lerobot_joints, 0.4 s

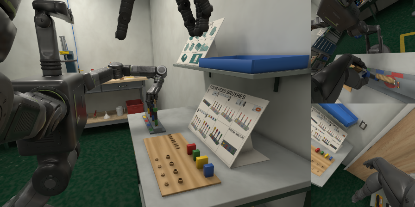R joints 153 72 -84 94 -82 115 -156, 325 -423 497, 0 0 -100, 100 -1 0, 96, tips 15 -12 123, 21 106 124, 4 106 125, -13 107 122, -28 104 102. L joints 108 53 -110 73 133 -103 -120, 443 340 149, 0 -1 -100, 76 65 -1, 20, tips 14 -29 124, 24 -66 125, 6 -63 125, -10 -43 56, -22 -42 51. Torso joints 252. Base. Camera 255 -701 462, 19 94 -28, 97 -22 -7
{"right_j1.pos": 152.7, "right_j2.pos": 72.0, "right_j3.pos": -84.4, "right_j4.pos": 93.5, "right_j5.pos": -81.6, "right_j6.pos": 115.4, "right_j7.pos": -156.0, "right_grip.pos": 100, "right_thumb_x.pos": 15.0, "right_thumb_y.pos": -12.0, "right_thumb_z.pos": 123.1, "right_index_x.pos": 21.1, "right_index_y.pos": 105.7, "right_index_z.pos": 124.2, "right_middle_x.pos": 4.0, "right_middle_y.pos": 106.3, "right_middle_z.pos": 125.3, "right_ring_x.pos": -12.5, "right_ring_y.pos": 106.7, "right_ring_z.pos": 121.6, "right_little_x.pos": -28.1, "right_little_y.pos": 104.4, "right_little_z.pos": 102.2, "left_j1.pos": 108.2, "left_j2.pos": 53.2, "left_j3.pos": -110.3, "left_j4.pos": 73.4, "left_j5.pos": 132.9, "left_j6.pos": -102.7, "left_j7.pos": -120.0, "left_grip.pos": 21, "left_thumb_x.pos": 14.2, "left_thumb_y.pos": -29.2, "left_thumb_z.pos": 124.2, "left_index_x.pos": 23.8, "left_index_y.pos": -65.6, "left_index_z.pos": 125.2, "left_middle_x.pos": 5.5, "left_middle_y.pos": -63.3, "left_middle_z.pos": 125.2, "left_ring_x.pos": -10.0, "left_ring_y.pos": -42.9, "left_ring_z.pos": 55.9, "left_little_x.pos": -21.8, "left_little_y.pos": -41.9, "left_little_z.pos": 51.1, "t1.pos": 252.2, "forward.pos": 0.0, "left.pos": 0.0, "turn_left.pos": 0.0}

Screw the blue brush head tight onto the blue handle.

{"right_j1.pos": 152.6, "right_j2.pos": 72.1, "right_j3.pos": -84.5, "right_j4.pos": 93.7, "right_j5.pos": -81.5, "right_j6.pos": 115.3, "right_j7.pos": -155.9, "right_grip.pos": 100, "right_thumb_x.pos": 14.9, "right_thumb_y.pos": -12.0, "right_thumb_z.pos": 123.1, "right_index_x.pos": 21.1, "right_index_y.pos": 105.6, "right_index_z.pos": 124.3, "right_middle_x.pos": 3.9, "right_middle_y.pos": 106.3, "right_middle_z.pos": 125.3, "right_ring_x.pos": -12.6, "right_ring_y.pos": 106.7, "right_ring_z.pos": 121.6, "right_little_x.pos": -28.2, "right_little_y.pos": 104.3, "right_little_z.pos": 102.2, "left_j1.pos": 107.9, "left_j2.pos": 48.9, "left_j3.pos": -110.8, "left_j4.pos": 72.3, "left_j5.pos": 127.9, "left_j6.pos": -109.2, "left_j7.pos": -133.5, "left_grip.pos": 24, "left_thumb_x.pos": 14.2, "left_thumb_y.pos": -28.2, "left_thumb_z.pos": 124.2, "left_index_x.pos": 23.8, "left_index_y.pos": -66.7, "left_index_z.pos": 125.2, "left_middle_x.pos": 5.5, "left_middle_y.pos": -65.2, "left_middle_z.pos": 125.5, "left_ring_x.pos": -10.2, "left_ring_y.pos": -42.4, "left_ring_z.pos": 56.2, "left_little_x.pos": -21.3, "left_little_y.pos": -41.2, "left_little_z.pos": 51.3, "t1.pos": 253.2, "forward.pos": 0.0, "left.pos": 0.0, "turn_left.pos": 0.0}
